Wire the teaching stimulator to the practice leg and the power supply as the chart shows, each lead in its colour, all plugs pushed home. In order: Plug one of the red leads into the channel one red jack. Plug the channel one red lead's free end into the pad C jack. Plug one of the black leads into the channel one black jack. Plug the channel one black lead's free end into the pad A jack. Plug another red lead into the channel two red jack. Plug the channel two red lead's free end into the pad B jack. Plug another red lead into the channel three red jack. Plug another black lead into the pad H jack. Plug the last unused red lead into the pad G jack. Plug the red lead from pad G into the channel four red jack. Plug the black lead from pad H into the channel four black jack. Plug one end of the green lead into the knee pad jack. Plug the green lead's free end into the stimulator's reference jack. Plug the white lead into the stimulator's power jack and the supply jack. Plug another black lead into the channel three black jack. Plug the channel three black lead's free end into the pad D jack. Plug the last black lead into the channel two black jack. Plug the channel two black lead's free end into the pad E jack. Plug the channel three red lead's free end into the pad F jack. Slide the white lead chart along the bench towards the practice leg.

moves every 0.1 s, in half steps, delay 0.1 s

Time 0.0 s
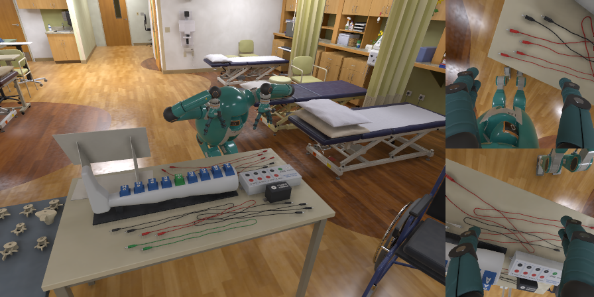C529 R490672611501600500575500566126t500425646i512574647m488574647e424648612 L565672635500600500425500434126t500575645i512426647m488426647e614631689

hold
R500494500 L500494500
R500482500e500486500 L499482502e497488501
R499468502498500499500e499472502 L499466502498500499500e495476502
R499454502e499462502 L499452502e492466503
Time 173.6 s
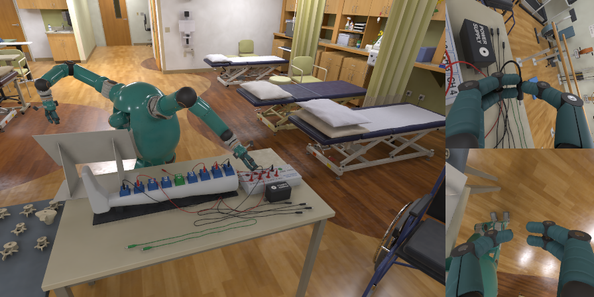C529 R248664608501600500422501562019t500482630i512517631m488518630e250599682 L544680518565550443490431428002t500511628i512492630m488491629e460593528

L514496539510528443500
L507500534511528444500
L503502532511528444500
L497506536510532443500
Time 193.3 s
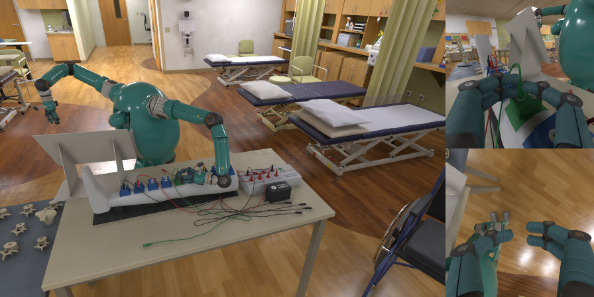C529 R248665608501600500422501562019t500482630i512517631m488518630e251599682 L446685512402498522522509597002t500511629i512492630m488491630e490631547

hold
hold
hold
L503504499t500483488
L503506499t500491493i500506495m500507495
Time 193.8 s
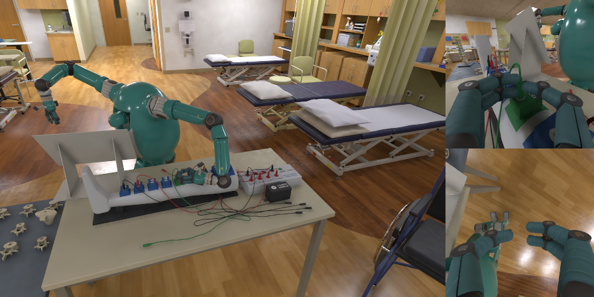C529 R248665608501600500422501562019t500482630i512517631m488518630e250599682 L446685512402498522522509597002t500511629i512492630m488491630e490631547

L502504501t500502498i500496499m500497499
L506500501t500507500i500491500m500492500
L524490495498500499500t500508501i500491501m500491500
L542474488496498498500m500493501
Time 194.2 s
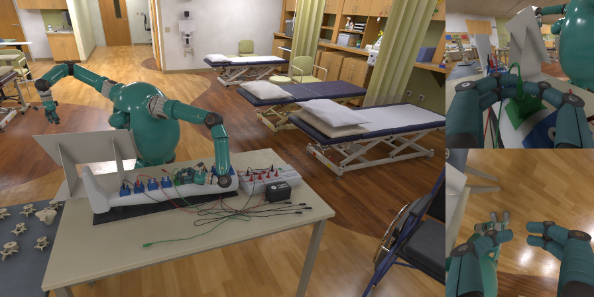C529 R248664608501600500422501562019t500482630i512517631m488518630e250599682 L447685512402499522522508597011t500515628i512487630m488487630e490630547

L556458477491496492500t500502501m500497501
L562448468484494482500i500499500
L543454462474498475500m500501500
L516466459466508472500e469438471
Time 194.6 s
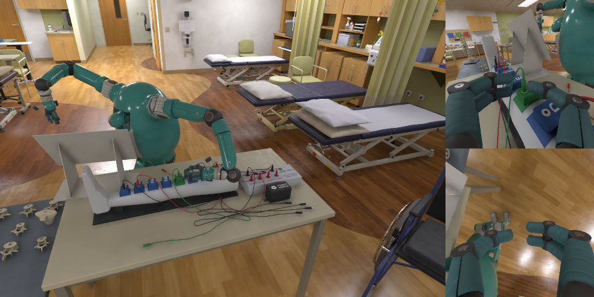C529 R249664608501600500422501562019t500482630i512517631m488518630e251599682 L459678507402508518519514597019t500519630i512482630m488482631e489623546

L495480456464522471500e472460475
L486494457467532470500e484490478
L482502457466540472500e482502477
L478506460466544472500e473498466
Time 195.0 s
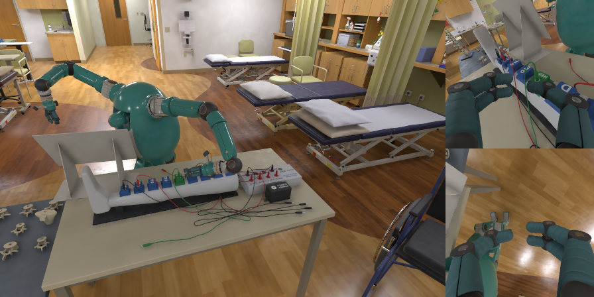C529 R248664608501600500422501562019t500482630i512517631m488518630e251599682 L460674498410534527538532587019t500519630i512482630m488483631e484615540

L479508463470542474500e466490463
L480508465474540475500
L481510468475540476500
L479512467475540476500
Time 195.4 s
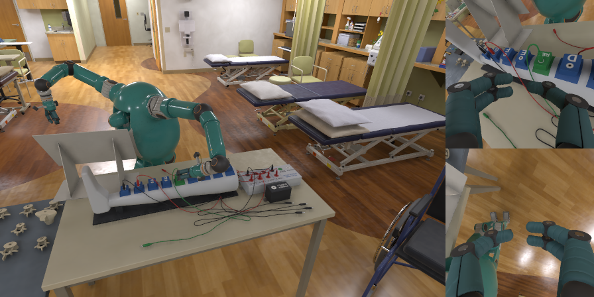C529 R248664608501600500422501562019t500482630i512517631m488518630e251599682 L455676490434561544573538557019t500519630i512482630m488483631e477615532

L476514465474540475500
L471518461471544476500
L467522455469546476500
L462528448469544476500
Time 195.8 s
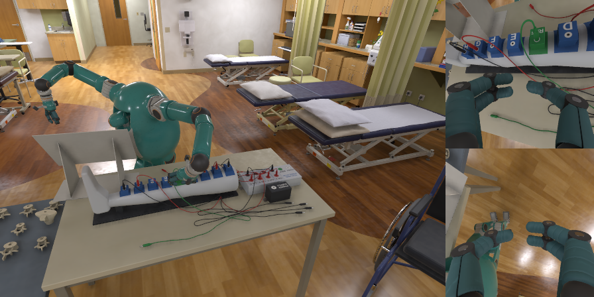C529 R249664608501600500422501562019t500482630i512517631m488518630e251599682 L451680483458578547590533527019t500519630i512482630m488483631e475619529

L459532445468544477500
L452538440467544481500
L450544435468542484500
L446550433469540486500
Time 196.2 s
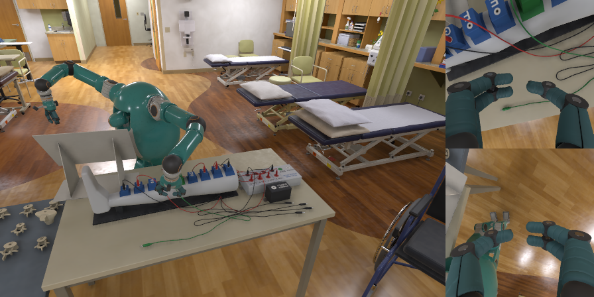C529 R249664608501600500422501562019t500482630i512517631m488518630e251599682 L442687471486592536597519488019t500519630i512482630m488483631e469627522

L445552432470542489500
L447550436474546495500
L451548442477550499500
L457546448480554500500
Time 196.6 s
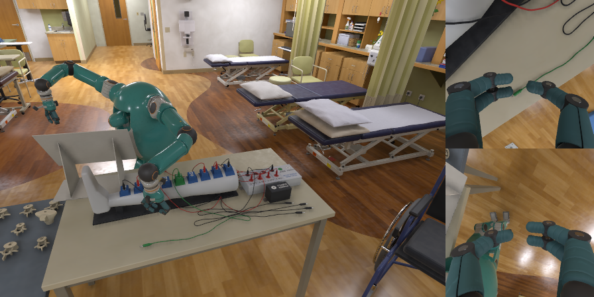C529 R248664608501600500422501562019t500482630i512517631m488518630e251599682 L431698455502599517589506454019t500518630i512482630m488483631e459637514

L461540455486558503500
L467536461489558504500
L471536467493558506500
L475542472495556507500
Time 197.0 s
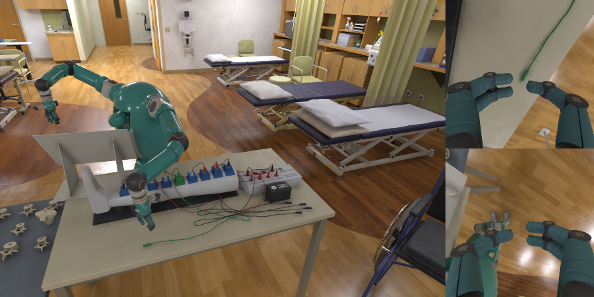C529 R248664608501600500422501562019t500482630i512517631m488518630e251599682 L422707445504600504561501421019t500519630i512482630m488483631e450643510

L480550476496548505500
L488554484497534503500
L493548490497518501500
L497528497
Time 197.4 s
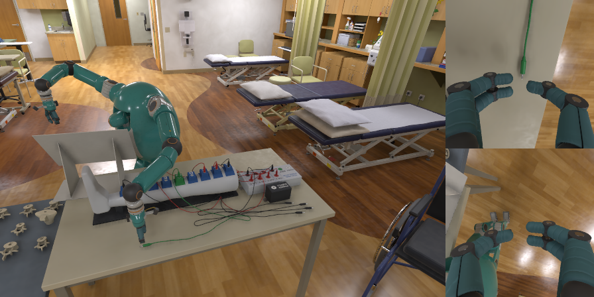C529 R248664608501600500422501562019t500482630i512517631m488518630e251599682 L417717439501600501530500405019t500519630i512482630m488483631e442648509

L498508499500502500500
L502500501
hold
L502504501
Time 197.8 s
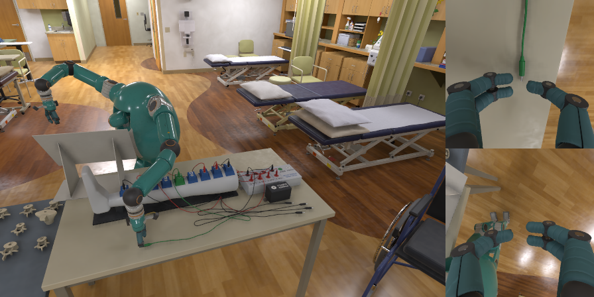C529 R248664608501600500422501562019t500482630i512517631m488518630e251599682 L417721439501600500527500404019t500519630i512482630m488483631e441650508

L513520501499498502500
L523534503499496502500
L526536505499494502500
L523532503499494502500
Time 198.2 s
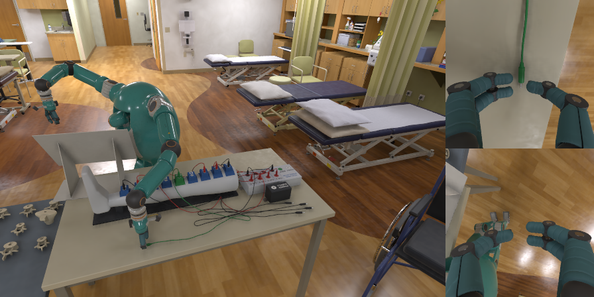C529 R248664608501600500422501562019t500482630i512517631m488518630e251599682 L419725439501600500528500404019t500519630i512482630m488483631e442652509

L514524502
L504516502
L502508501
hold
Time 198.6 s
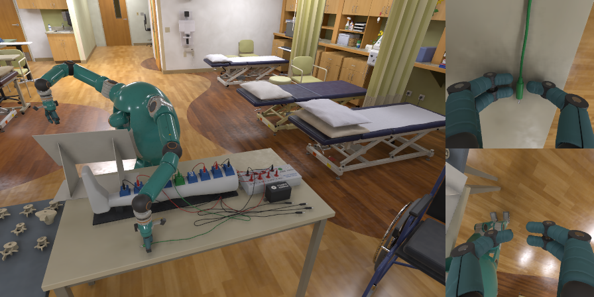C529 R248664608501600500422501562019t500482630i512517631m488518630e251599682 L422730440500600499531500405018t500518629i512482630m488483630e442654510

hold
hold
Lt500496500i500505500m500505500
hold
L502502501t500496500
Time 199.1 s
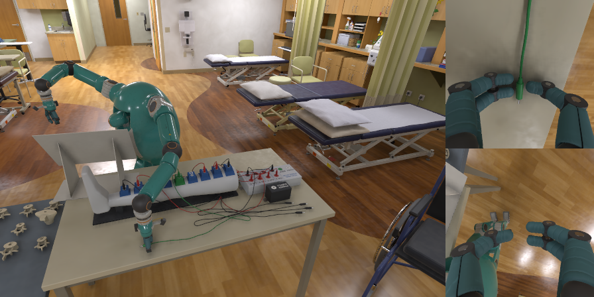C529 R248665608501600500422501562019t500482630i512517631m488518630e251599682 L422730440500600499530500405014t500516629i512485630m488485630e442654510

Lt500497501i500504501m500504501
Lt500497501i500504501m500504501
Lt500497500i500505500m500505500
Lt500502500i500505500m500499500
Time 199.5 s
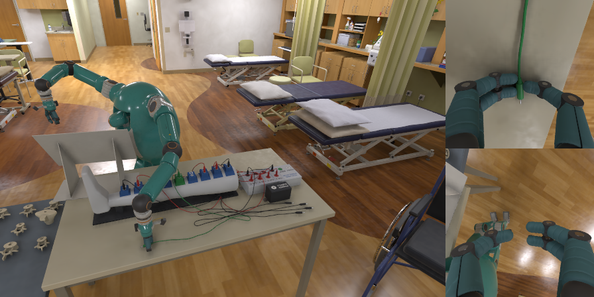C529 R248664608501600500422501562019t500482630i512517631m488518630e251599682 L423729440500600499530500405006t500513630i512489631m488489631e443654510

Lt500497497i500503498m500504498
L500502500t500489493i500508495m500509495
Lt500483489i500512492m500514492
Lt500482488i500513491m500515491
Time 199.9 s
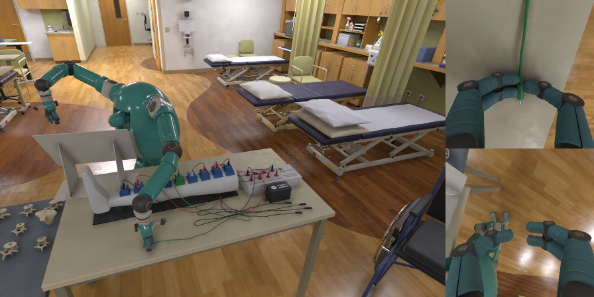C529 R248664608501600500422501562019t500482630i512517631m488518630e251599682 L423730440500600500530500405003t500512628i512492630m488491630e443654510

hold
Li500513492
hold
L500500500i500514492
L500484500500502500500
L499460502500504500500
L498432505499514497500
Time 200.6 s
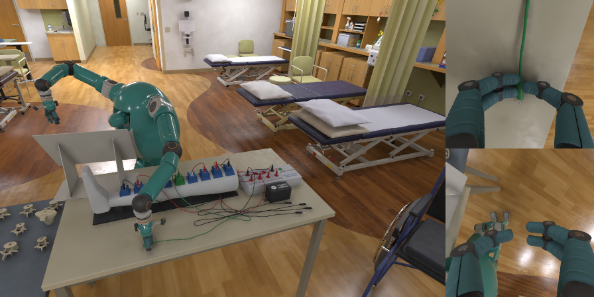C529 R248664608501600500422501562019t500482630i512517631m488518630e251599682 L422728440500600500530500405002t500511629i512492630m488491630e443653510

L495410511500530496500
L494406515501544494500
L492414518502554490500
L491428520500560489500
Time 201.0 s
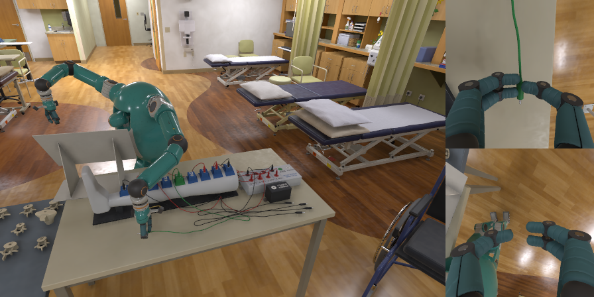C529 R249664608501600500422501562019t500482630i512517631m488518630e251599682 L422708443504600499504498400002t500511629i512492630m488491630e451641511

L489436519497562488500
L491444520495564487500
L491450520492564488500
L491456520490562487500
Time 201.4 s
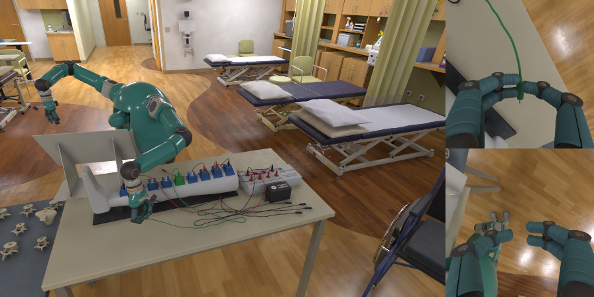C529 R248664608501600500422501562019t500482630i512517631m488518630e251599682 L420696446511599493463497407002t500511629i512492630m488491630e456635512

L493458521489562486500
L494460519486560487500
L494460519486560487500
L494464519486560487500
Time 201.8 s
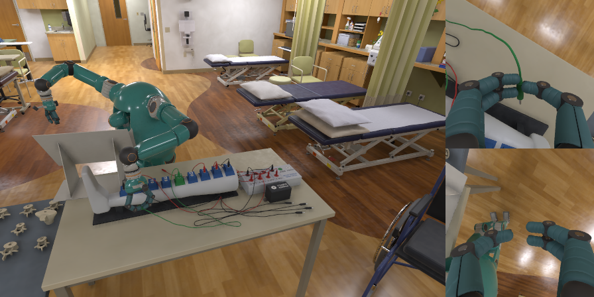C529 R248664608501600500422501562019t500482630i512517631m488518630e251599682 L418687450514596477424496435002t500511629i512492630m488491630e463625517

L495466517486556487500
L494472515489548491500
L495478511492536494500
L497488507493522495500
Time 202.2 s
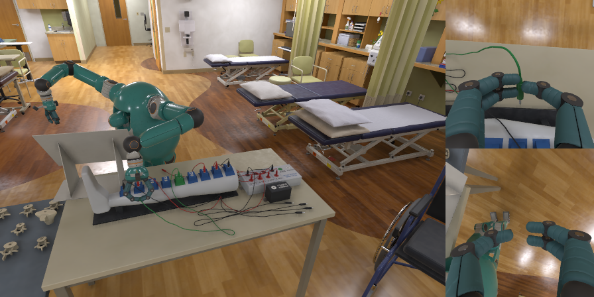C529 R248664608501600500422501562019t500482630i512517631m488518630e251599682 L417679454510592462404499472002t500511629i512492630m488491630e468614523

hold
L500500500500502500500
hold
hold
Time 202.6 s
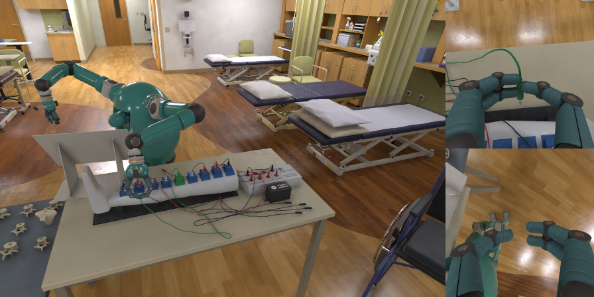C529 R248664608501600500422501562019t500482630i512517631m488518630e251599682 L416678455508591458402500482002t500511629i512492630m488491630e469611525

hold
B496503504
B487509512
B477517522
B467523531
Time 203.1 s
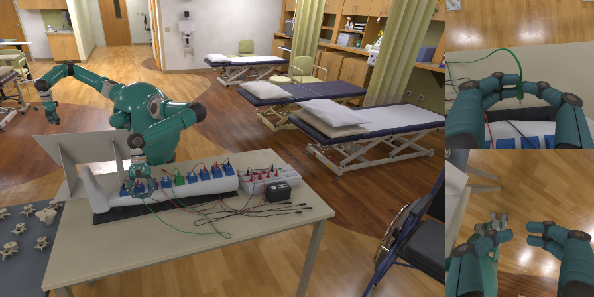C529 R250665606502600500421501561019t500482630i512517631m488518630e252599681 L421678456509591459402501480002t500511629i512492630m488491630e474611528

B460528538
B456530541
B456530541
B459528539
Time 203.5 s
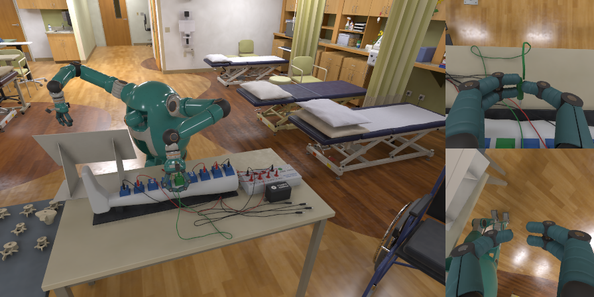C529 R274664599501600500415501552019t500482630i512517631m488518630e266599674 L459678468513591460405500470002t500511629i512492630m488491630e503611545

B464525535
B471520528
B481513519
B492506509
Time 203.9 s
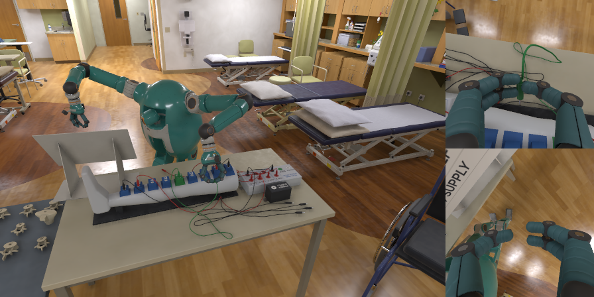C529 R296664595501600500409500542019t500482630i512517631m488518630e281599668 L495678485517591461408500460002t500511629i512492630m488491630e529611565

B497504504
B494507507
B488514515
B481521523
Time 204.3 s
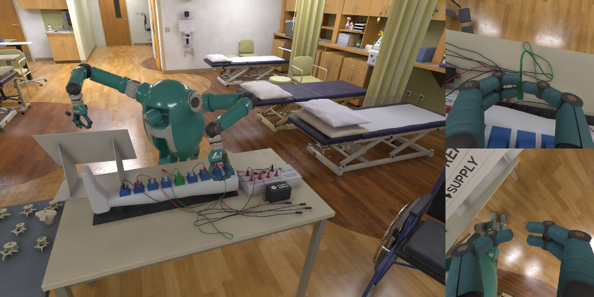C529 R300665593501600501408501540019t500482630i512517631m488518630e284599666 L501678488519591462409501458002t500511629i512493630m488491630e535611570

B476527528
B473531531
B472532533
B471533534
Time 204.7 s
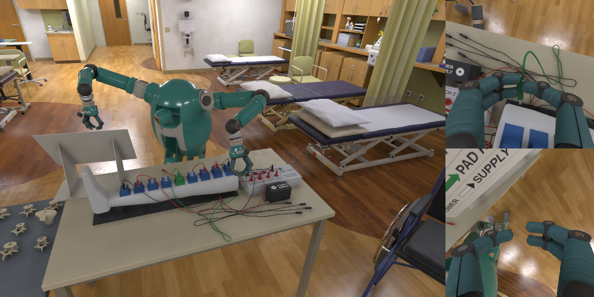C529 R319664589501600501406501533019t500482630i512517631m488518630e296599660 L528678500521591463413500450002t500511629i512493630m488491630e555611584

B472532534
B474530532
B477526528
B481522523
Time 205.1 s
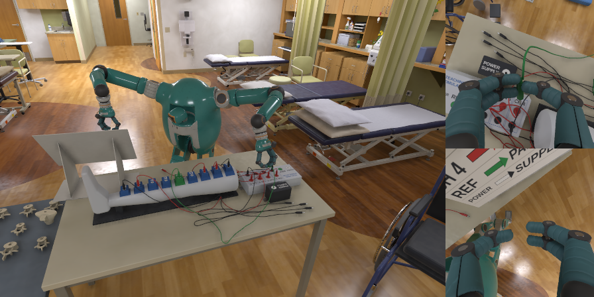C529 R343664585501600501403501523019t500482630i512517631m488518630e313599653 L560678518525591466419500442002t500511629i512493630m488491630e578611605

B486516517
B492509510
hold
hold
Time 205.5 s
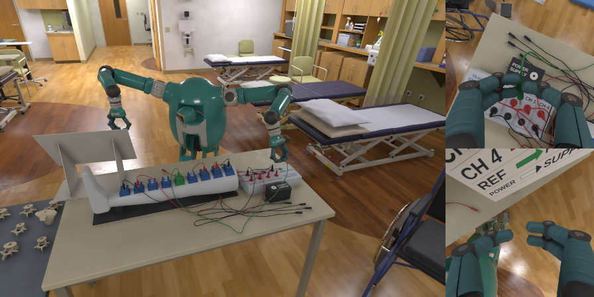C529 R356664584501600501402500517019t500482630i512517631m488518630e322599651 L577678530526591467422500437002t500511629i512493630m488491630e589611617

hold
hold
hold
hold
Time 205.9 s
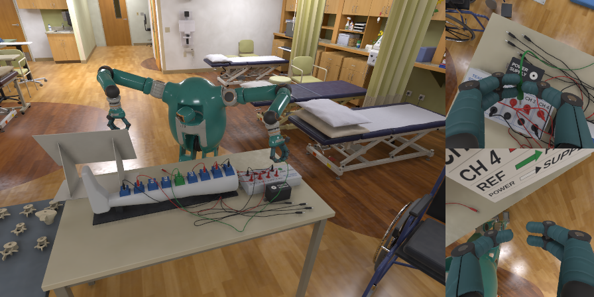C529 R355665584501600501402501517019t500482630i512517631m488518630e322599651 L576678529527591467422500437002t500511629i512493630m488491630e589611616

hold
hold
L501500507497512497500
L504500515494526493500
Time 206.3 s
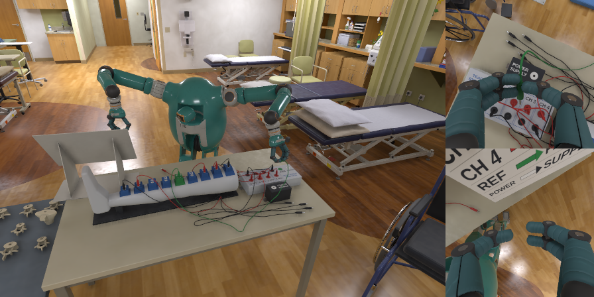C529 R355664584501600501402501517019t500482630i512517631m488518630e322599651 L576678529527591467422500437002t500511629i512493630m488491630e589611616

L506500522491538492500
L507500525487548490500
L509500530486554487500
L510502533486556487500
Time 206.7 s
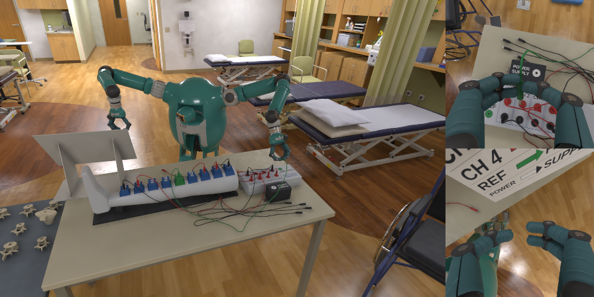C529 R355664584501600501402501517019t500482630i512517631m488518630e322599651 L577678533522586455408502460002t500511629i512493630m488491630e586596624

L510502533488558488500
L510502533487558490500
L509502530484558491500
L509504530484558491500
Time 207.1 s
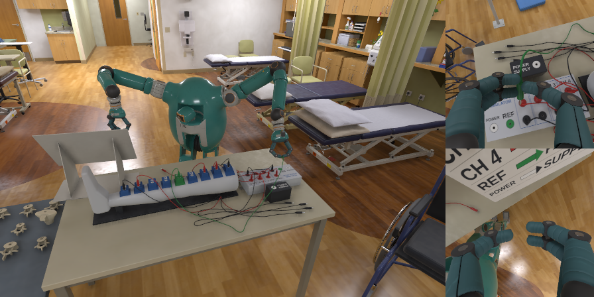C529 R355664584501600501402501517019t500482630i512517631m488518630e322599651 L579678540506580440400509502002t500511629i512493630m488491630e579582632

L510504533484558491500e486484496
L509504534484558493500
L510506537484558497500
L514510543483556504500
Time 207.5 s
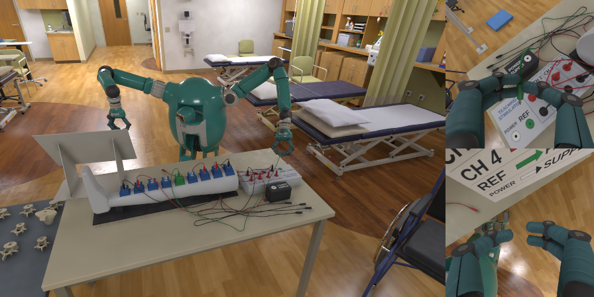C529 R355664584501600501402501517019t500482630i512517631m488518630e322598651 L580678547483572432411519542002t500511629i512493630m488491630e576579632

L514514548479552513500
L513520549474544524500
L512526547470524535500
L513532541466506544500t500485490i500512493m500514493
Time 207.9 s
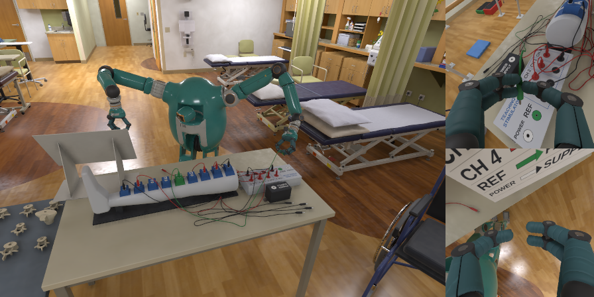C529 R355665584501600501402501517019t500482630i512517631m488518630e322598651 L583681558452557434431522569002t500511629i512493630m488491630e582587630

L510534533464492548500t500487492i500510494m500512494
L507538525466482548500t500489493i500508495m500510495
L506548522470480544500
L505556519474482539500t500491494i500507496m500509495
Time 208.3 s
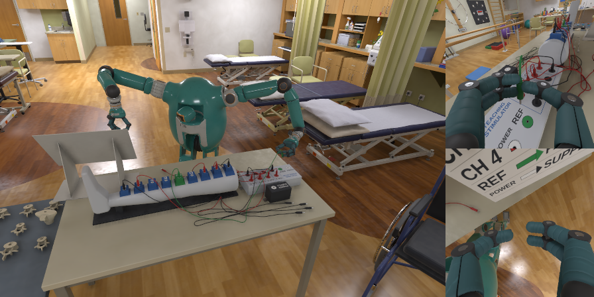C529 R355664584501600501402501517019t500482630i512517631m488518630e322598651 L585688565441520422423514562002t500511629i512492630m488491631e591608626

L503558512482488527500
L502552505492492514500t500490494i500508496m500510495
L499530502498496505500
Lt500488493i500509495m500511494
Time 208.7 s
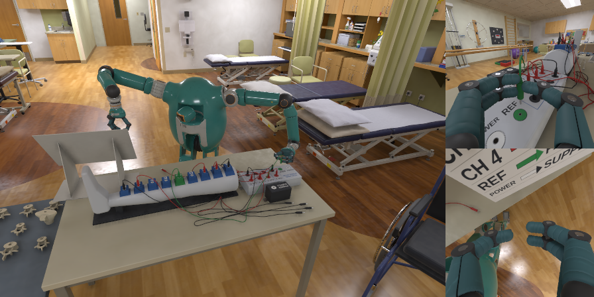C529 R356664584501600501402501517019t500482630i512517631m488518630e322598651 L586700568448497415415505552003t500511629i512492630m488491631e594631624

hold
L500502500
Lt500487492i500510494m500512493
hold
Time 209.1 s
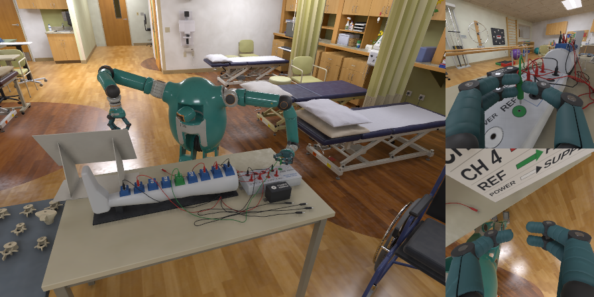C529 R355664584501600501402501517019t500482630i512517631m488518630e322598651 L586701568448497415415505552002t500511629i512492630m488491631e594631624

L500502500498500499500t500486491i500511494m500513493
L503506499496500498500
L503510499496500498500t500485490i500512493m500513492
L501512498497500497500
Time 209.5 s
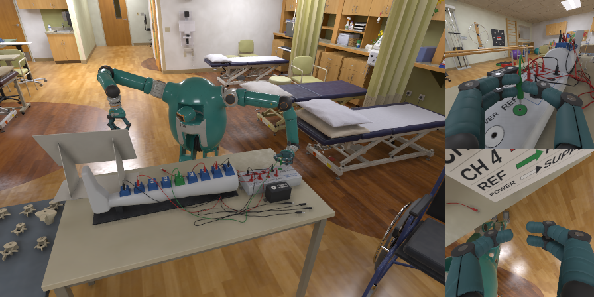C529 R355664584501600501402501517019t500482630i512517631m488518630e322598651 L586702568448496415415507552002t500511629i512492631m488491631e594632624

L499512497t500484489i500513492m500514491
L498514499498500499500
L498510499
L499508497t500483488i500514491m500515491
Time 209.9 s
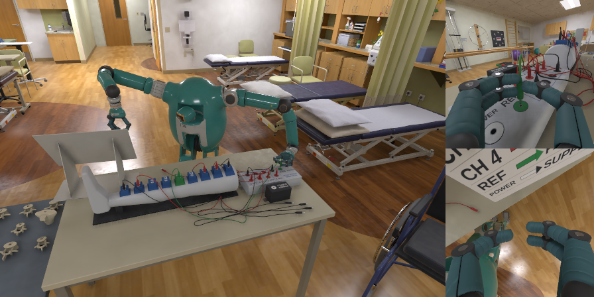C529 R355664584501600501402501517019t500482630i512517631m488518630e322598651 L586704568447495415415508552002t500511629i512492631m488491631e594636624

L499508497
L499508497t500482487m500516490
L501508498
L500512500
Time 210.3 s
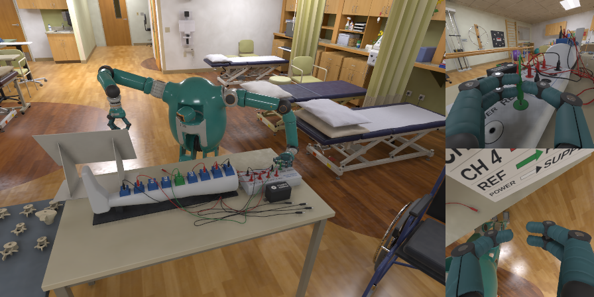C529 R355664584501600501402501517019t500482630i512517631m488518630e322598651 L586706567447495415415509552002t500511629i512492631m488491631e594637624

Li500515490
hold
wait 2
L500504500
L500510500
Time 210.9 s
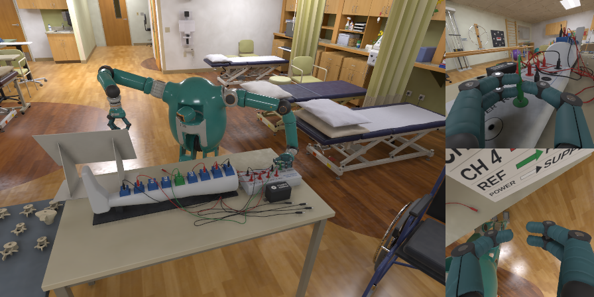C529 R355664584501600501402501517019t500482630i512517631m488518630e322598651 L586707567448495415415509552002t500511629i512492631m488491631e594638624

L502516501
L502520501
L501522503
L502518501
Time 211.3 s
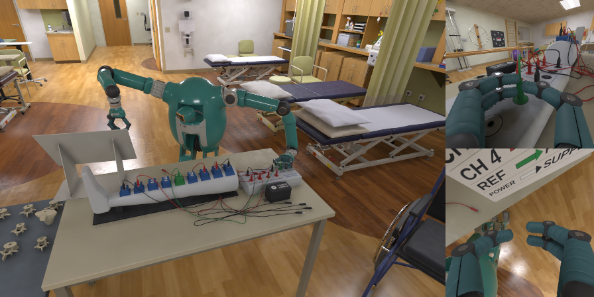C529 R355665584501600501402501517019t500482630i512517631m488518630e322598651 L586708567447495415415509552002t500511629i512492631m488491631e593641624

L502520501
hold
L500520500
hold
hold
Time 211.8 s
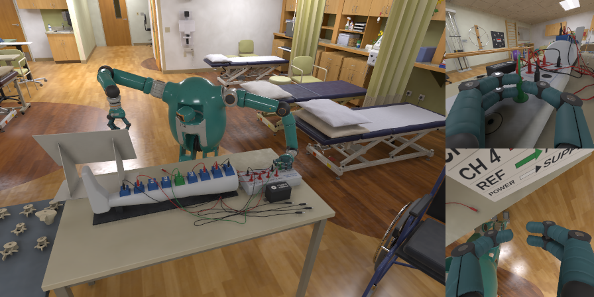C529 R355665584501600501402501517019t500482630i512517631m488518630e322598651 L586709567447494415415509552002t500511629i512492631m488491631e593642624

L500508500
L500510500t500489492i500509494m500510494
L499510502t500500498i500498498m500499498
L500504504t500507501i500491500m500492500
L508496521503504499500t500508501i500491500m500492500
